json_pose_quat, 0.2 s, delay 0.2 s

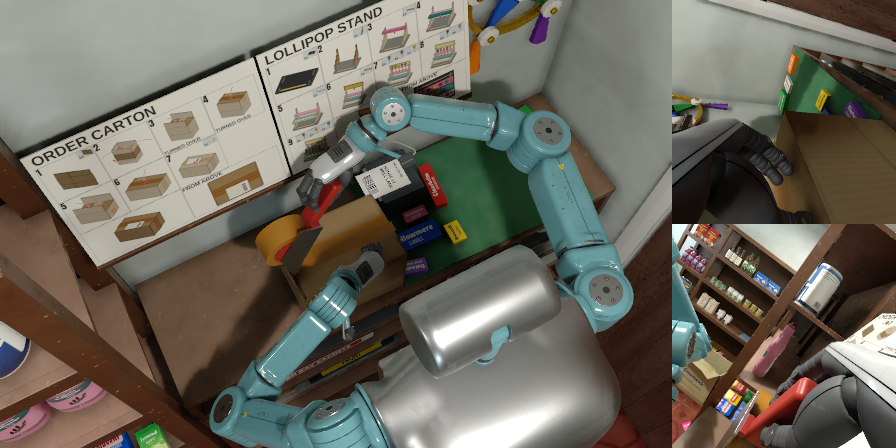R 446 78 422, -15 39 -91, 0 92 40, 16, tips 14 29 124, 21 59 125, 3 61 125. L 387 39 209, 60 0 -80, -9 99 -7, 40, tips 15 -20 124, 21 -75 125, 4 -75 126. Base. Camera -154 285 1648, 40 -16 -90, -46 -89 -5
{"right": {"position": [0.446, 0.078, 0.422], "rotation": [0.073, 0.015, -0.977, -0.202], "gripper": 0.016, "thumb": [0.014, 0.029, 0.124], "index": [0.021, 0.059, 0.125], "middle": [0.003, 0.061, 0.125]}, "left": {"position": [0.387, 0.039, 0.209], "rotation": [0.314, -0.055, 0.948, -0.016], "gripper": 0.040, "thumb": [0.015, -0.020, 0.124], "index": [0.021, -0.075, 0.125], "middle": [0.004, -0.075, 0.126]}, "base": [0.000, 0.000, 0.000]}

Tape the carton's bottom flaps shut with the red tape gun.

{"right": {"position": [0.444, 0.015, 0.413], "rotation": [0.078, 0.016, -0.973, -0.215], "gripper": 0.001, "thumb": [0.020, 0.066, 0.108], "index": [0.020, 0.034, 0.113], "middle": [0.004, 0.048, 0.119]}, "left": {"position": [0.387, 0.039, 0.199], "rotation": [0.305, -0.057, 0.950, -0.021], "gripper": 0.039, "thumb": [0.030, -0.021, 0.124]}}
